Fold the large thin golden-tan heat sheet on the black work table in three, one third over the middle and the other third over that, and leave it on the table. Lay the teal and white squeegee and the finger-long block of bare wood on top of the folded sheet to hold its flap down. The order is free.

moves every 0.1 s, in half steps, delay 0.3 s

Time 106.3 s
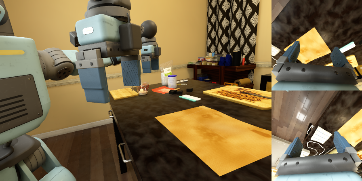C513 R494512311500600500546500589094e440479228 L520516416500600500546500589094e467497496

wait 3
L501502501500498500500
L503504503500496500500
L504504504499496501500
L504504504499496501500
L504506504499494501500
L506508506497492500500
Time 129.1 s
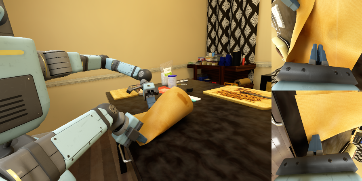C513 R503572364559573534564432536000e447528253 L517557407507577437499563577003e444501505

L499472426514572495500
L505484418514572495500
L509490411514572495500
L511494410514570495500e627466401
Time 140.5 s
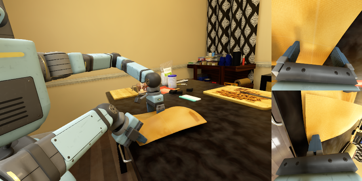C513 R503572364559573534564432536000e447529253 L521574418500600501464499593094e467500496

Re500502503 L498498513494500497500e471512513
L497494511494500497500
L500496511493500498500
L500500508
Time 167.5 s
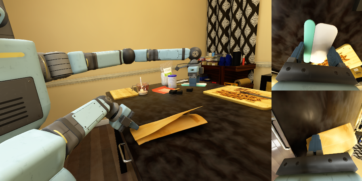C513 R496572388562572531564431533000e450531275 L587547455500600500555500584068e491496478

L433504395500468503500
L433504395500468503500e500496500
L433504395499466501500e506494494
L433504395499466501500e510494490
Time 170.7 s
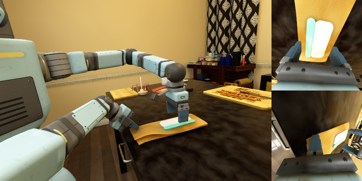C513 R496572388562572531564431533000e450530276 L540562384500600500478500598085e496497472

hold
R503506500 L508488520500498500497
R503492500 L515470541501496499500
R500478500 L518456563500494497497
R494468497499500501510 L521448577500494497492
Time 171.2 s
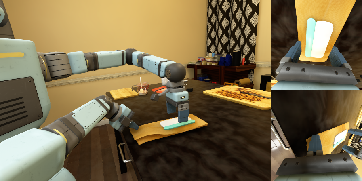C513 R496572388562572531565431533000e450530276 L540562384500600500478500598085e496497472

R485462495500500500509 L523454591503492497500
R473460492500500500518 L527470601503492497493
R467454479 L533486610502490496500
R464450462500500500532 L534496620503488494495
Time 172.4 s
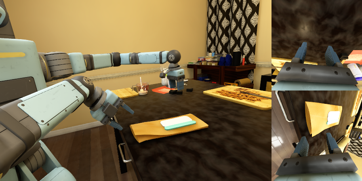C513 R490549359561573531565432533055e449520249 L559549451508600505459499591056e468499495

R512468394 L535500621503490494500
R511472407500500500504 L535500621503490494500
R510480430 L534506614503490494500
R507486452 L531512605503488494500
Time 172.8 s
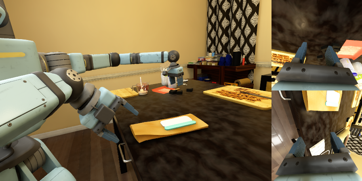C513 R492541334561573530566432533076e440514226 L567549478511599507451499587056e464499497

R503494477 L528522593503490494500
R502498493 L525530578504494496500
L522540570503494497500
Re501500499 L521546563503494497500e534498478
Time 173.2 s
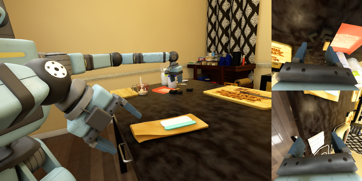C513 R494537321561573531566432533080e432511213 L574551503514599509444500583056e467499496

L519544551503496497500
L515532539502496496500
L507520521
hold
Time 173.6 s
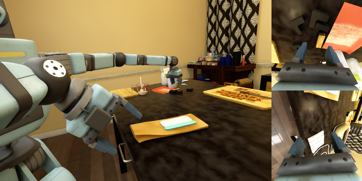C513 R494537320561573530566432533080e431511213 L578560518515598512441500581056e473499492

L501500499
hold
hold
hold
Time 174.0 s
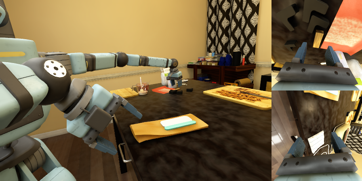C513 R494537320561574530566432533080e431511213 L580563522517598512440500580056e477500489

hold
L499500499
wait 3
L510510507500502500490
L517522517500504500488
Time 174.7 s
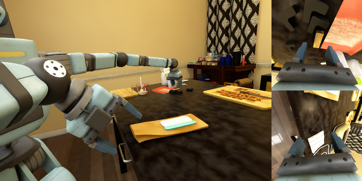C513 R494537320561573530566432533080e431511213 L579563522517598512440500580056e477500490

L515528516
L510528510
L504526504
L501524501
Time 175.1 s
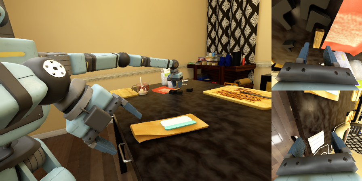C513 R494537320561573530566432533080e431511213 L582566524517598512441500581044e480501487

L500516500
R500502500 L500506500
hold
L500498500500500500467
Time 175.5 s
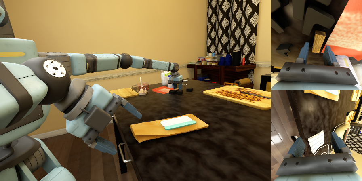C513 R494537320561573530566432533080e431511213 L583572525517598512441500581044e484503484

hold
hold
hold
L500496500
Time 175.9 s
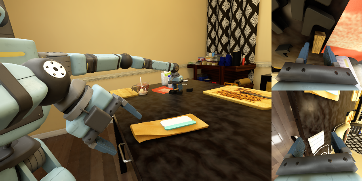C513 R494537320561573530566432533080e431511213 L583572525517598512441500581034e484503484

L500480500
L500462500
L500450500
L500450500
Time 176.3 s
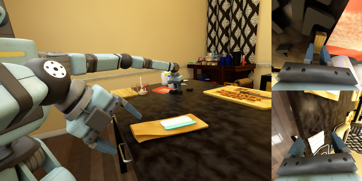C513 R494537320561574530566432533080e431511213 L583571525517598512441500581021e484503484

L500468500
hold
hold
hold
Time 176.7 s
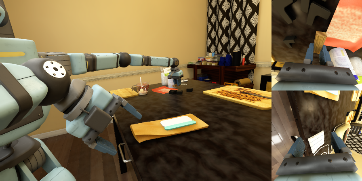C513 R494537320561573530566432533080e431511213 L583561525517598512441500581021e482501486

L491482481500502500500
L481464460500504500500
L470448440500506500500
L464444421499506501500
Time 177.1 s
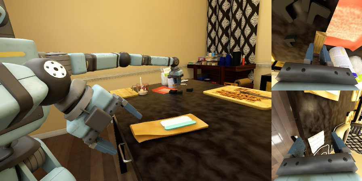C513 R494537320561574530566432533080e431511213 L583560525517598512441500581021e482500486

L458454410499508501500
L454470400499510501500
L450484393499510501500
L448496387499510501500
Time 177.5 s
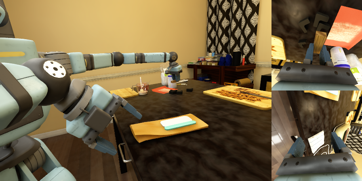C513 R494537320561573530566432533080e431511213 L576549510517598512445500583021e470499494

L448500384499510501500
L448502384499510501500e473506509
L446502386499510501500e480506505
L446502383499510501500e489504503
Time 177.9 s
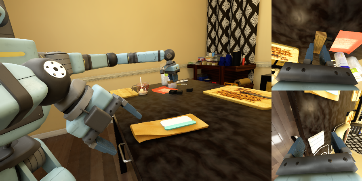C513 R494537320561574530566432533080e431511213 L565546487518598510451500587021e459499500

L448502384499508501500e499502499
L448502384499508501500
L448502384499510501500
L446502383499510501500
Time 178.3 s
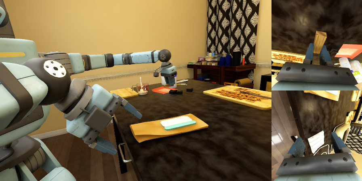C513 R494537320561574530566432533080e431511213 L553546462519598509458500591021e454500502

L446500383499510501500
L446502383499510501500
L448502384499508501500
L448502384500508503500
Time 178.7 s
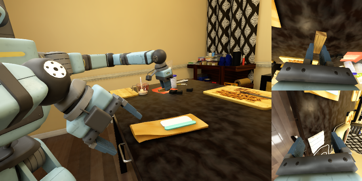C513 R494537320561574530566432533080e431511213 L541546436520598508464500593021e457499501

L448502384501510501500
L448500384500510500500
Re500502500 L448502387499510501500e575490448
L450506393499512501500e576488441
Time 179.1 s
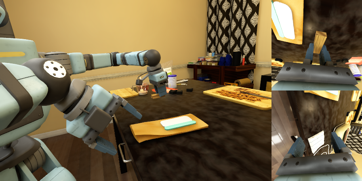C513 R494537320561574530566432533080e431511213 L529546411520598507470499595021e468499496

L458514410e566490442
L466532427499504501500e556500449
L476550446
L481562463
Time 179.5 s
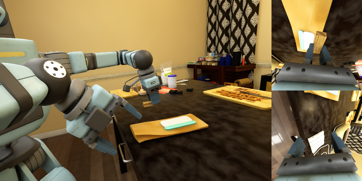C513 R494537320561573530566432533080e431511213 L518547387520598505478500597021e484497484

L488562476
L492554483
L496542490
L499534496
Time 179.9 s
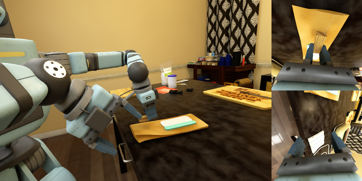C513 R494537320561574530566432533080e431511213 L513558377520598505479500598021e494499474

L499530499
L500528500500500500517
L500516500
hold
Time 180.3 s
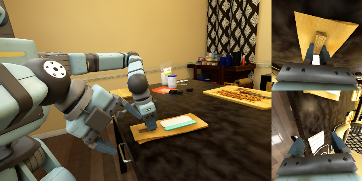C513 R494537320561574530566432533080e431511213 L512568375520598504479500598021e497502471

hold
L500496500
L500482500
L500466500
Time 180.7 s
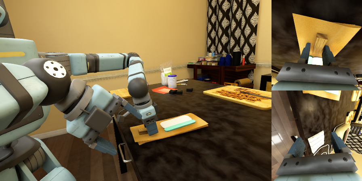C513 R494537320561573530566432533080e431511213 L512570375520598504479500598038e497503470

L500456500
L500456500e497482506
L500472500e500482500
Le500494500
